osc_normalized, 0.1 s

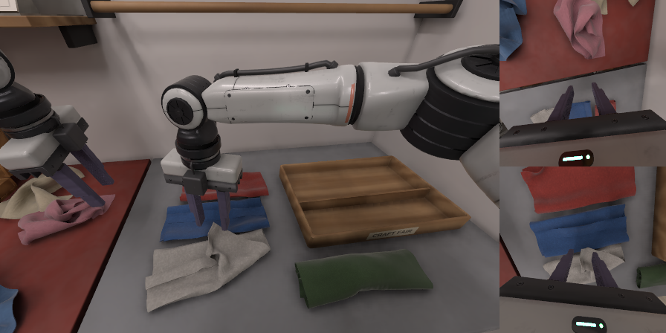R 429 81 60, 0 0 -100, -20 -98 0, 46. L 465 319 117, 18 -4 -98, 98 13 17, 46. Base. Camera 157 0 412, 80 0 -60, 0 -100 0

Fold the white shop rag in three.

[-0.002, 0.000, -0.012, 0.000, 0.000, 0.000, 0.28, 0.000, 0.000, 0.000, 0.000, 0.000, 0.000, 0.29, 0.000, 0.000, 0.000]
